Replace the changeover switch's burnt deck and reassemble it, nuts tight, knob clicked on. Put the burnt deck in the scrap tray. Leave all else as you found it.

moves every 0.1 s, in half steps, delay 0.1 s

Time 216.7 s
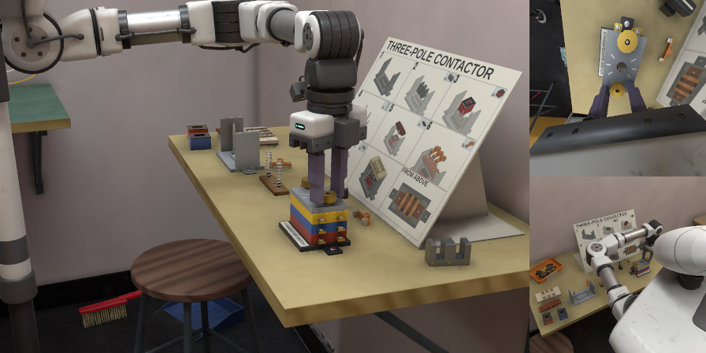C519 R521587481501600499576500565032e486531566

R500500500
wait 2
R500500500500452500500
R500500500499406502500e500502500
R500500500499386502500
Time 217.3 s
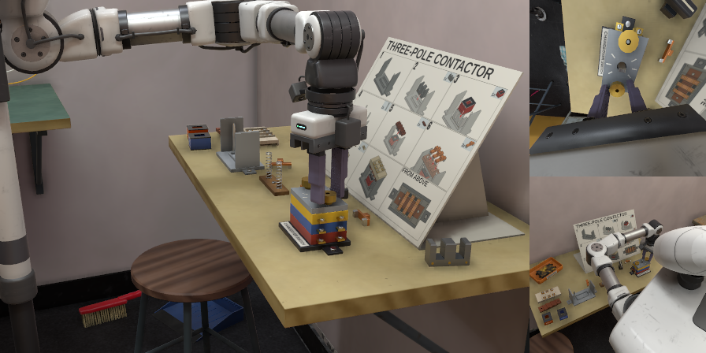C519 R522587481500600499568500573032e486531565

R500500500499384502500
R500500500500384500500
R500500500500384500500
R500500500499384502500
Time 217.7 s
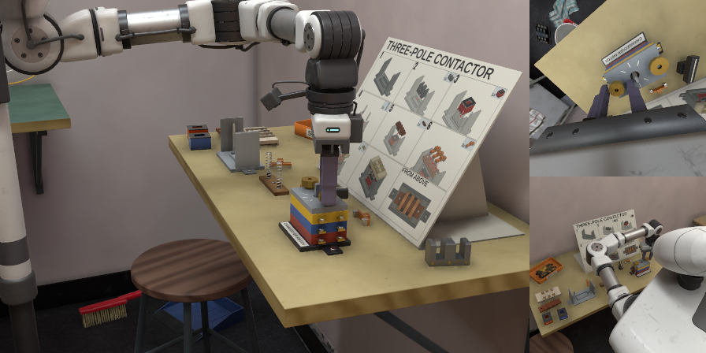C519 R522587481500600499492501600032e486531565

R500500500499384502500e501498498
R500500500501384503500
R500500500499384502500
R500500500500384500500
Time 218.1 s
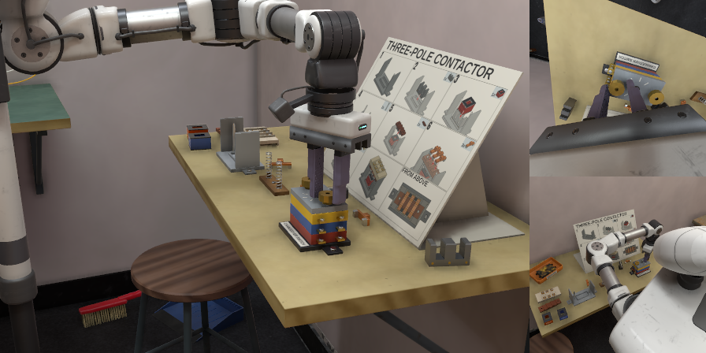C519 R522587481500600499421501561032e486529565

R500500500500384500500
R500500500500384500500e501496498
R500500500499382502500
R500500500499382502500
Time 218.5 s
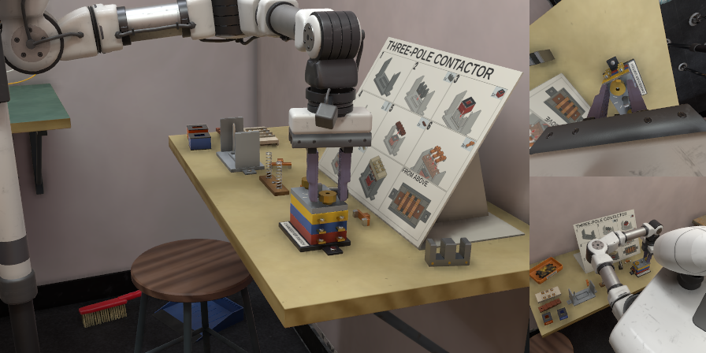C519 R522587481501600499402500482032e485528565

R500500500499384502500
R500500500500384500500
R500500500502384501500
R500500500501384503500
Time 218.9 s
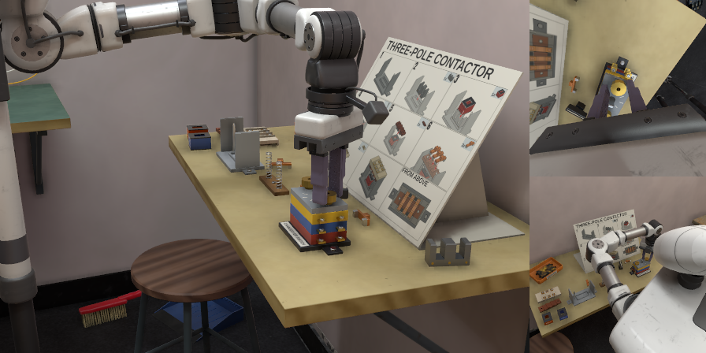C519 R522587481500600499448499415032e485526565

R500500500499384502500
R500500500500384500500
R500500500500384500500e498490499
R498500499500384500500
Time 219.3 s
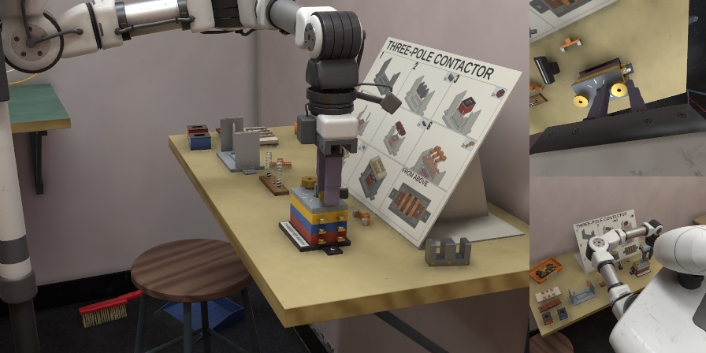C519 R522587481500600499529499404032e485523565

R500500500499384502500
R500498500499384502500
R500500500502390501500
R500500500502430501500e501498498
